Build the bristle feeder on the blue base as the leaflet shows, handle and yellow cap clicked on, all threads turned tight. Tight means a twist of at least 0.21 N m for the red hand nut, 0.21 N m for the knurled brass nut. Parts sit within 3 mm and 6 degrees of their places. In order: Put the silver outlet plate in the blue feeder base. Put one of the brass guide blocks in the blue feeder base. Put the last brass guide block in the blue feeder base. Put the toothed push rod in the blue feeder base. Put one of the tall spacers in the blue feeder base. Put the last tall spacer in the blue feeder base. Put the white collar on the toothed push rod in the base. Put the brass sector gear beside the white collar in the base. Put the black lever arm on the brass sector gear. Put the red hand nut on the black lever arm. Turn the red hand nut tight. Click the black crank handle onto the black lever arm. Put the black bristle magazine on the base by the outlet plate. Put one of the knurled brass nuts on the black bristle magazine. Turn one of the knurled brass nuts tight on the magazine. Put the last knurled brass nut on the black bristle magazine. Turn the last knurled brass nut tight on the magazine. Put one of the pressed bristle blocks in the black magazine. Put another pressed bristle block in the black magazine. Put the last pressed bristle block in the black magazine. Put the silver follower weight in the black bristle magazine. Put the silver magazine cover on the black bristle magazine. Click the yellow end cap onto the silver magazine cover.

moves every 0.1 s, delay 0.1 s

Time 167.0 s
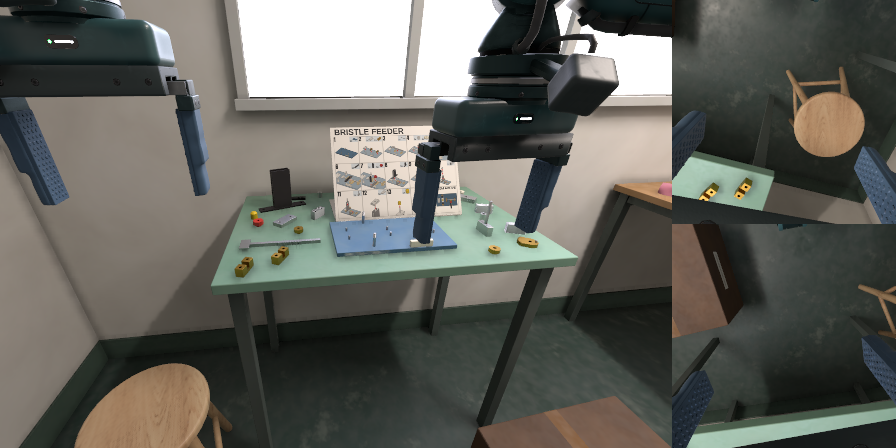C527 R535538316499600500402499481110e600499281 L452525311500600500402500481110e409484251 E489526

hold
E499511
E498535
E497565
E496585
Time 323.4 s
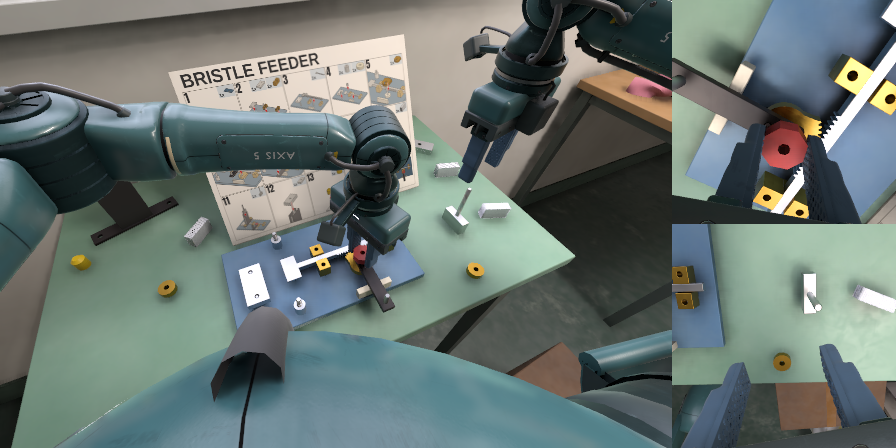C550 R552572334500600499581501558052e614535295 L509602317499600500441499580029e438538299 E488550

L500500501500502500500
hold
L500500501500500500510
hold
hold
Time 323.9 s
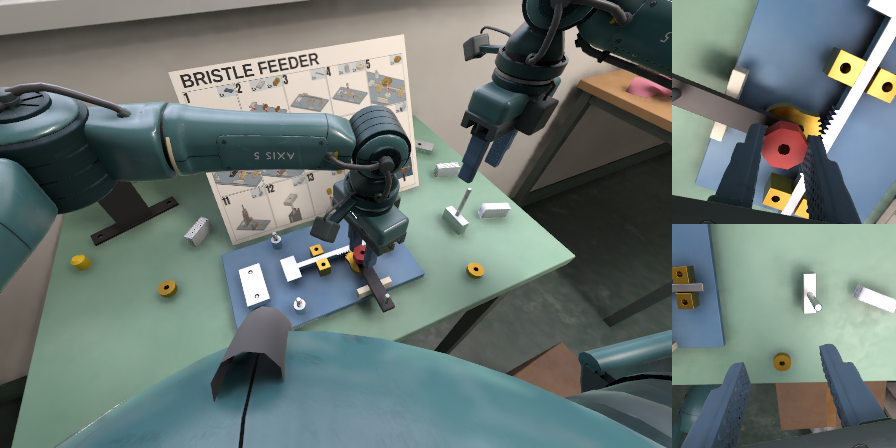C550 R552572334500600499581501558052e614535295 L509602317499600500445499583029e438538299 E488550

hold
L500500500500496500500
L500500500500478500500
L500500500500458500500
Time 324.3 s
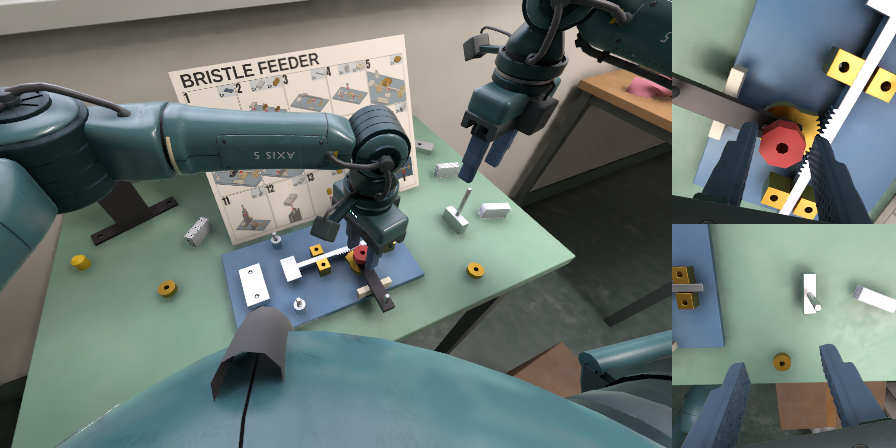C550 R552572334500600499581501558052e614535295 L509602317499600500443499582039e438538299 E488550

L500500500500447500500
L500500500500445500500
L500500500500445500500
L500500500500445500500
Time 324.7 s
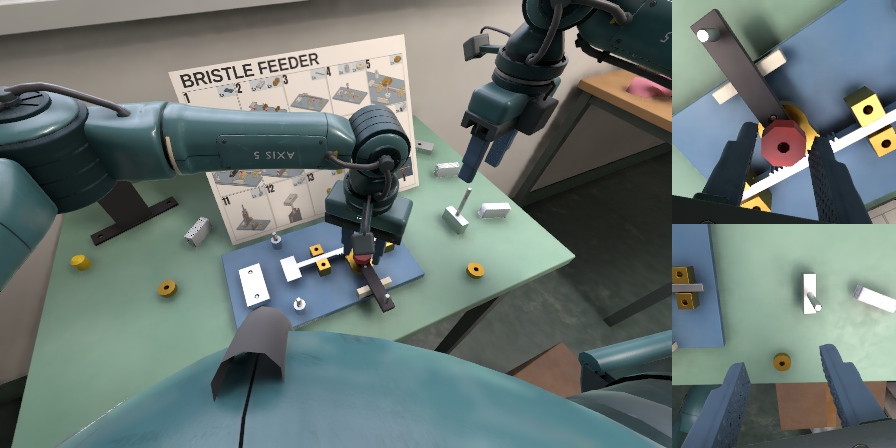C550 R552572334500600499581501558052e614535295 L509602317499600500404499529039e438538299 E488550

L500500500501445500500
L499500500501446500500
L499500500500446500500
L500500500500445500500
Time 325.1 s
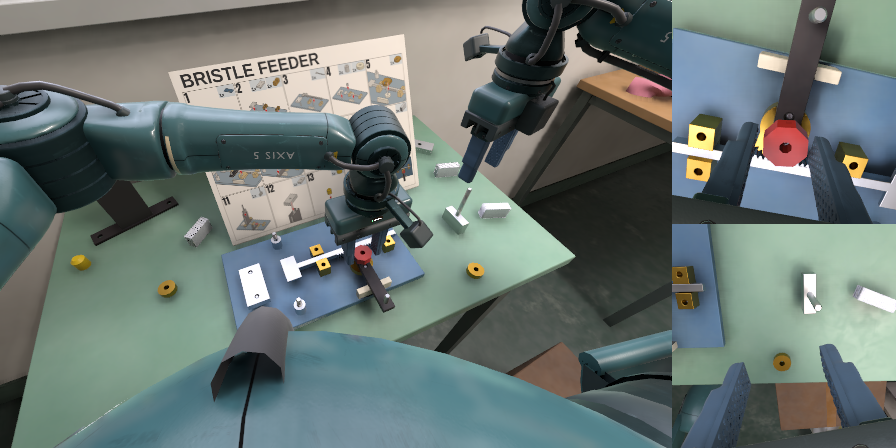C550 R552572334500600499581501558052e614535295 L509602317499600501412499453039e438538299 E488550

L500500499500445500500
L500500499500445500500
L500500500500445500500
L500500500500445500500
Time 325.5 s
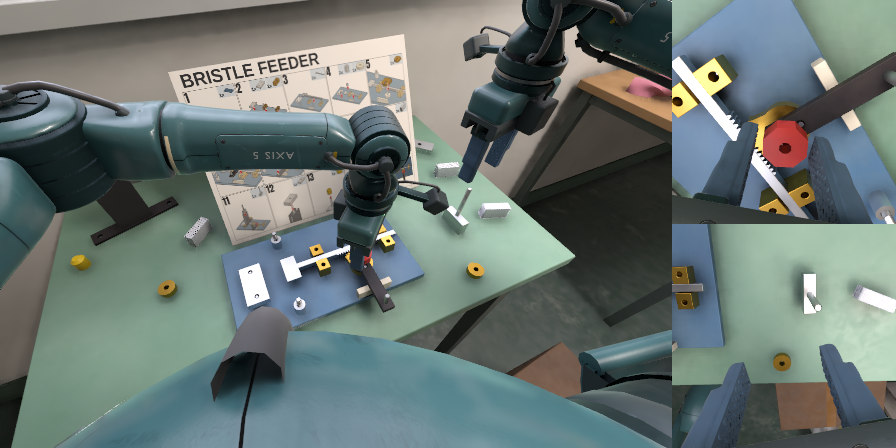C550 R552572334500600499581501558052e614535295 L509602317499600501471500404039e438538299 E488550

L500500499500445500500
L500500499500445500500
L500500500500445500500
L500500500501446500500e501495500
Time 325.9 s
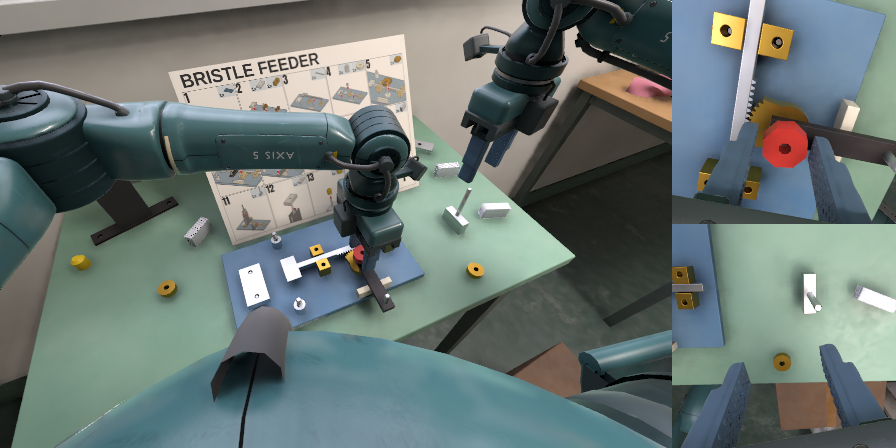C550 R552572334500600499581501558052e614535295 L509602317499600500547501412039e438538299 E488550

L500500500501446500500
L501500500500445500500
L501500500500445500500
L501500500500445500500
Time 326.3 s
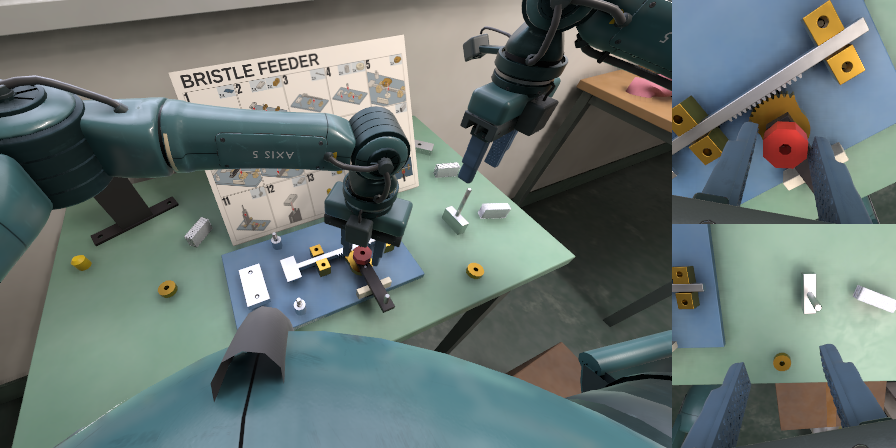C550 R552573334500600499581501558052e614535295 L509603317499600501596501471039e438537299 E488550

L500499500500445500500
L500500500500445500500
L500500500500445500500
L500500500500445500500
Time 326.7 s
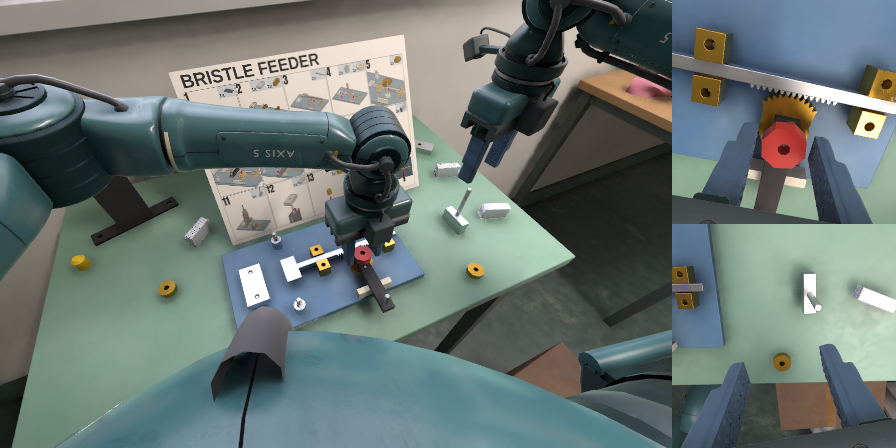C550 R552573334500600499581501558052e614535295 L509602317499600500588501547039e438537299 E488550

L500500500500445500500
L500500500500449500500
L500500500500467500500
hold
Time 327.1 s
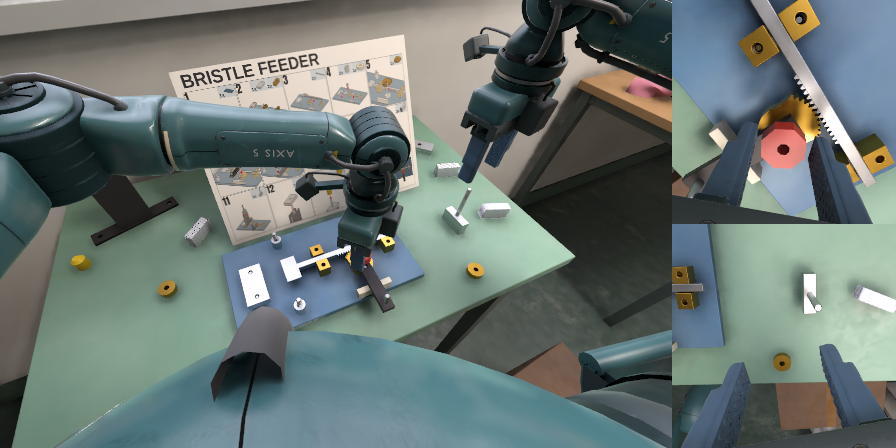C550 R552573334500600499581501558052e614535295 L509603317499600500530500595039e438536299 E488550

hold
L500500500500500501461
hold
hold
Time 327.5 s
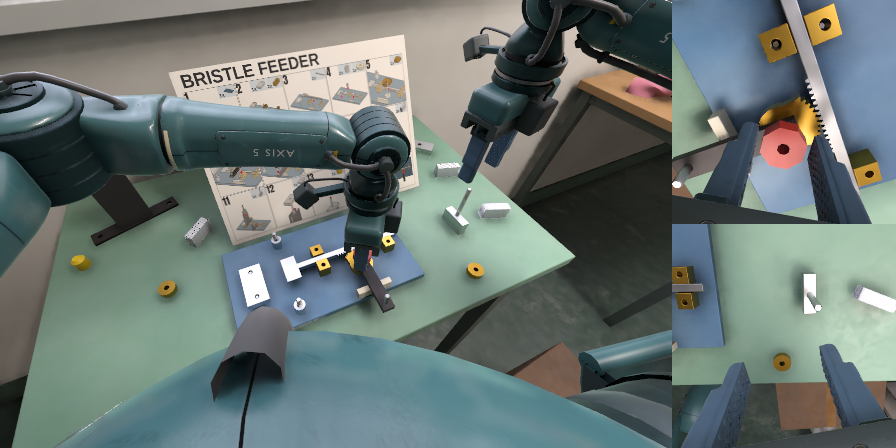C550 R552573334500600499581501558052e614535295 L509602317499600500519500598033e438536299 E488550

hold
L500500501500504500500
L500500501500522500500
L500500500500542500500
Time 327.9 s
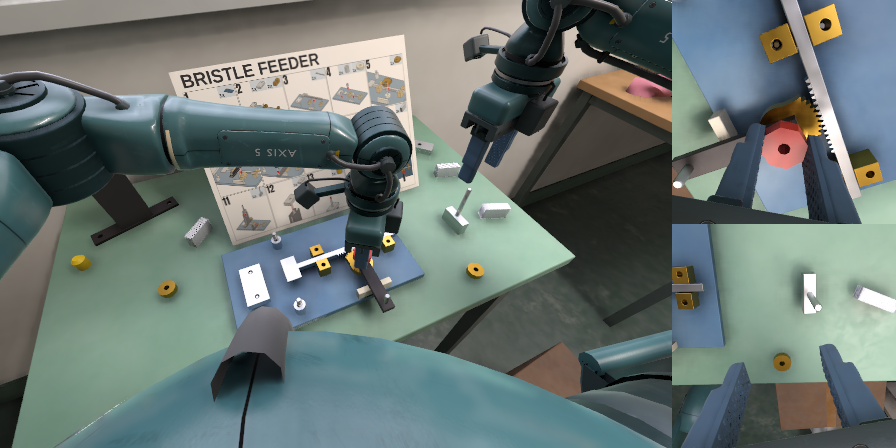C550 R552573334500600499581501558052e614535295 L509602317498600500521500598029e438536299 E488550

L500500500500553499500
L500500500500555499500
L500500500500555500500
L500500500500555500500
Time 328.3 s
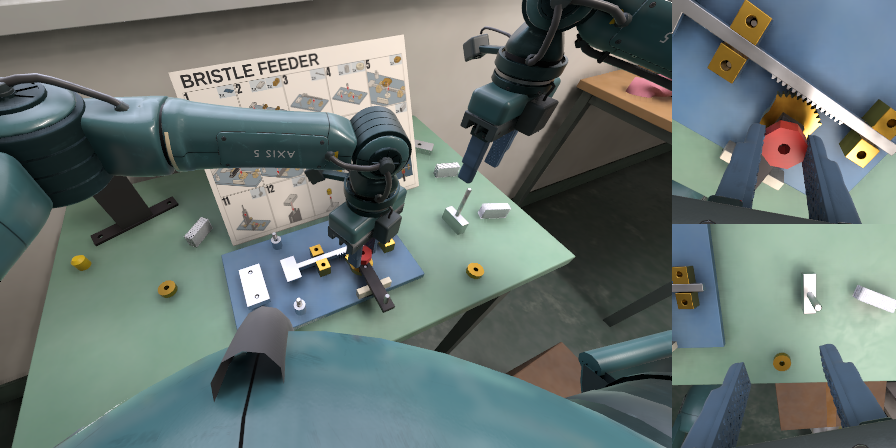C550 R552573334499600499581501558052e614535295 L509603317498600501577501563029e438537299 E488550

L500500500499555500500
L500500500499555500500
L499500500499555500500
L499500501499555500500
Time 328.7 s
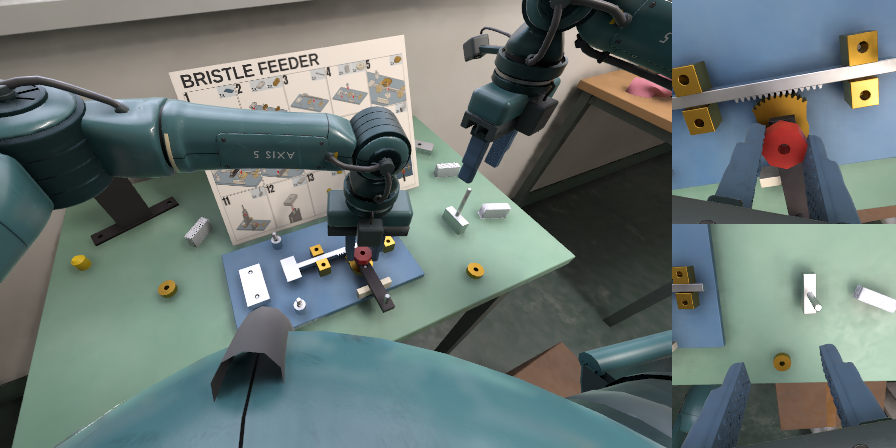C550 R552573334500600499581501558052e614535295 L509603317499600501599501490029e438537299 E488550

L499500501499555500500
L499500501500554500500
L499500501500554500500
L499500501500555501500
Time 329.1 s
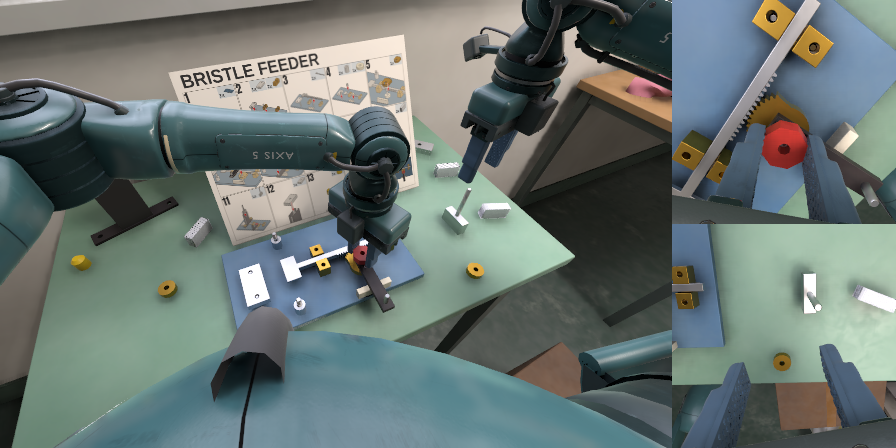C550 R552573334500600499581501558052e614535295 L509603317499600501563501423029e438538299 E488550

L499500501500555501500
L499500501500555501500
L499500501500555501500
L499500501500555500500
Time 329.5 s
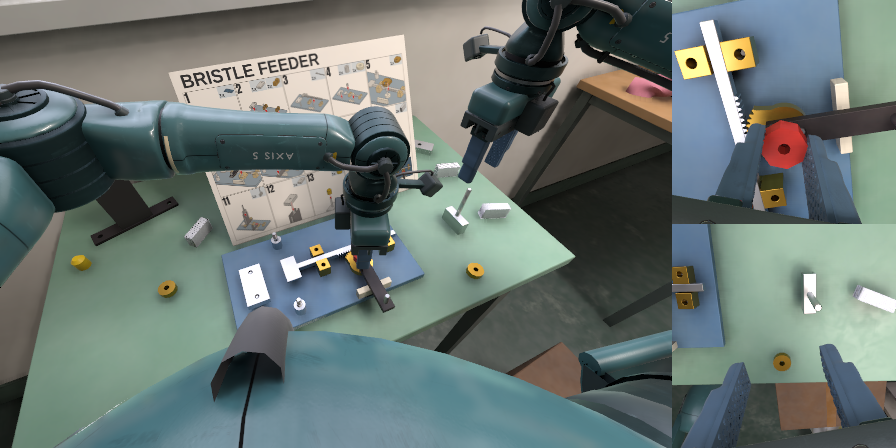C550 R552573334500600499581501558052e614535295 L509603317499600501490500400029e438538299 E488550

L499500501500555500500
L500500501500555501500
L500500501500555501500
L500500501500555500500
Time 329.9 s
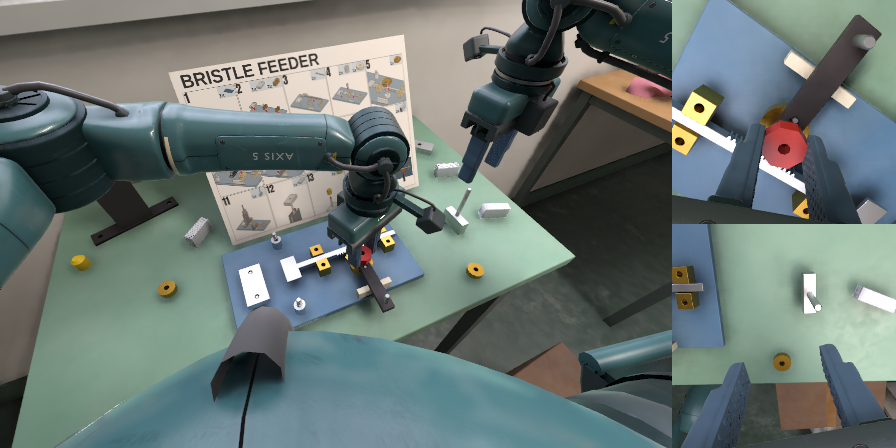C550 R552573334500600499581501558052e614535295 L509603317499600501423500437029e438538299 E488550

L500500501500555500500
L500500501500554500500
L500500501500554500500
L500500501500555501500
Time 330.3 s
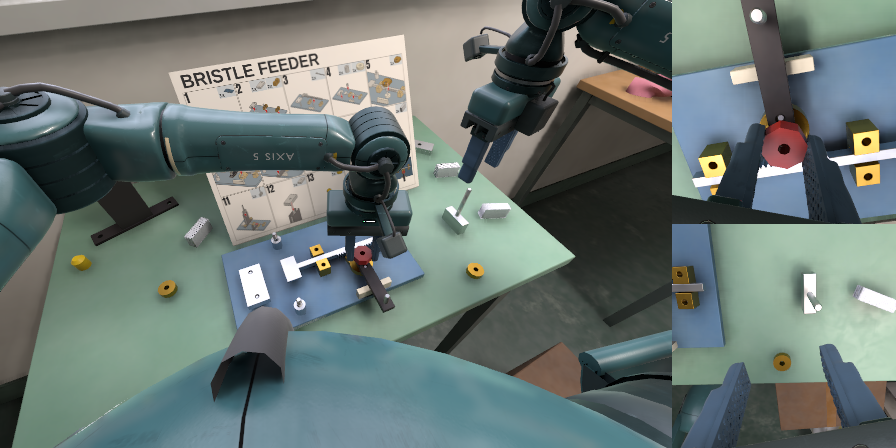C550 R552573334500600499581501558052e614535295 L509603317499600500400499510029e438538299 E488550

L500500501500555500500
L500500501500551500500
L500500501500533501500
L500500501500513500500
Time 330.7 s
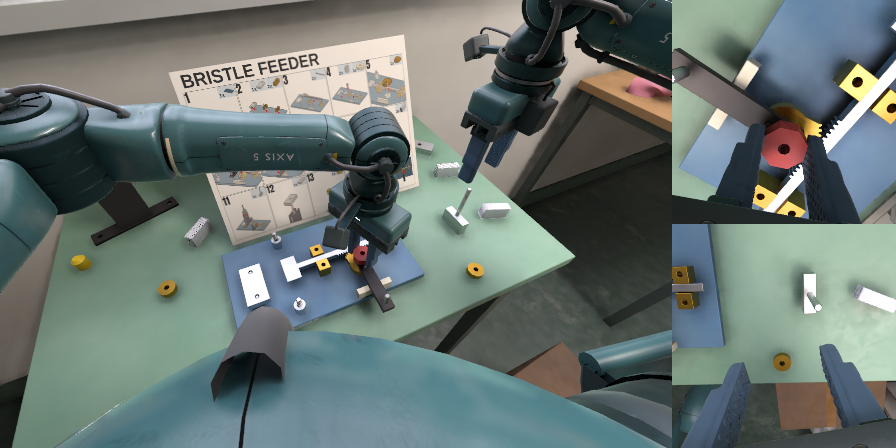C550 R552573334500600499581501558052e614535295 L509603317499600500435499576029e438539299 E488550

hold
hold
L500500501500500500510
hold
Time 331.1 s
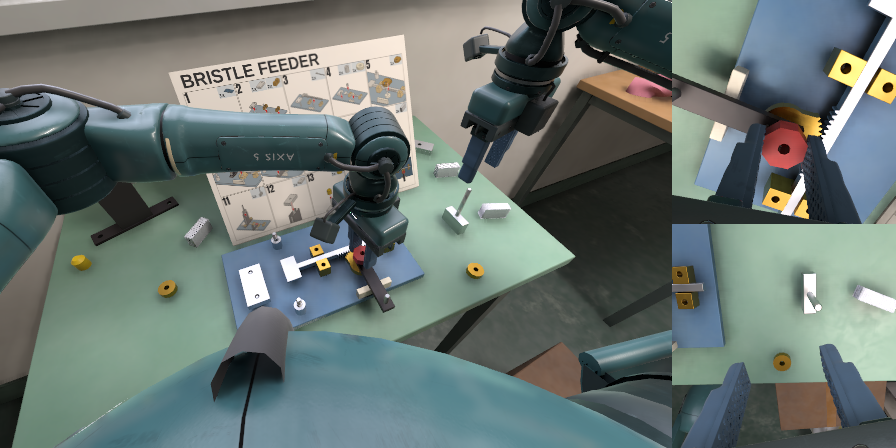C550 R552573334500600499581501558052e614535295 L509603317499600500445499583029e438539299 E488550

hold
hold
L500500500500496501500
L500500500500478501500
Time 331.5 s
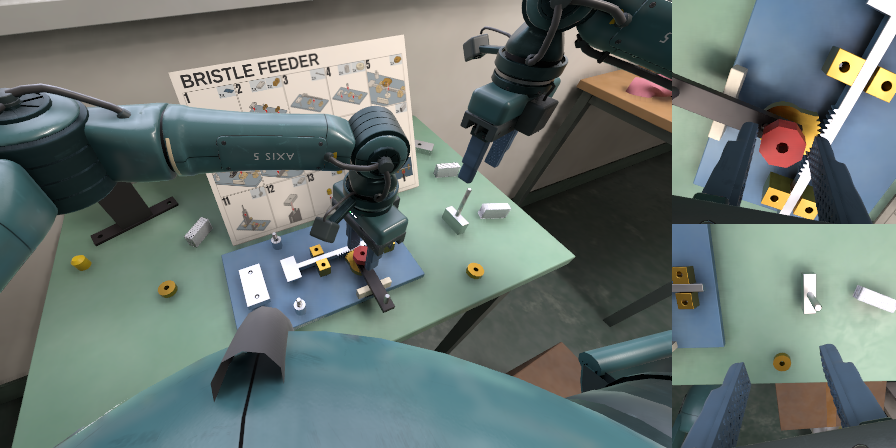C550 R552573334500600499581501558052e614535295 L509603317499600500445499583039e438539299 E488550

L500500500500458500500
L500500500500448500500
L500500500500446500500
L500500500501445500500
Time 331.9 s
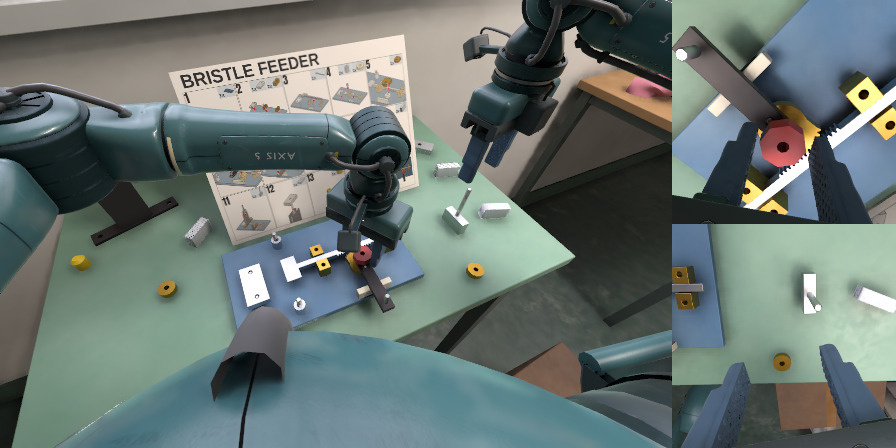C550 R552573334500600499581501558052e614535295 L509603317498600500412499547039e438539299 E488550

L500500500501445500500
L499500500500445500500
L499500500500445500500
L500500500500445500500
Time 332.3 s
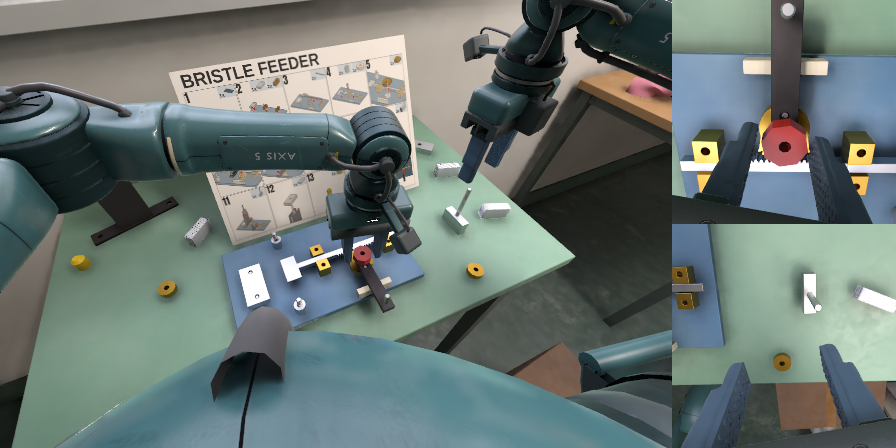C550 R552573334500600499581501558052e614535295 L509603317498600500404499471039e438538299 E488550

L500500500501445500500
L500500499501445500500
L500500499500445500500
L500500500500445499500
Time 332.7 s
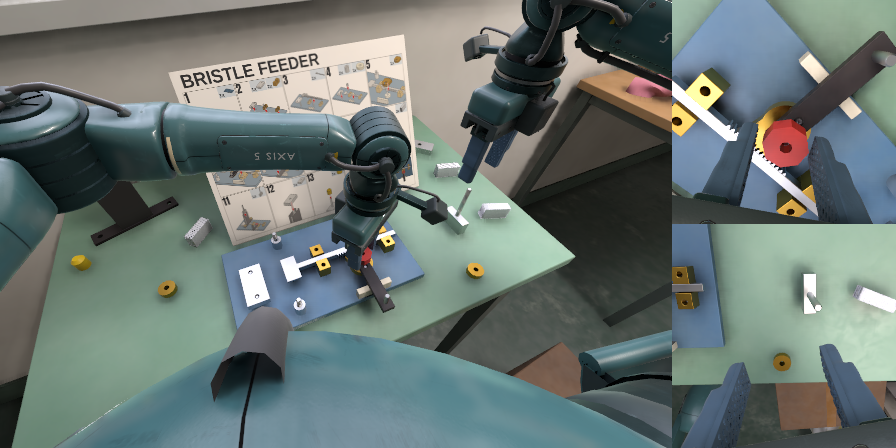C550 R552573334500600499581501558052e614535295 L509603317498600501453500412039e438538299 E488550

L500500500500445500500
L500500500500446500500
L500500499500445500500
L500500500501445500500
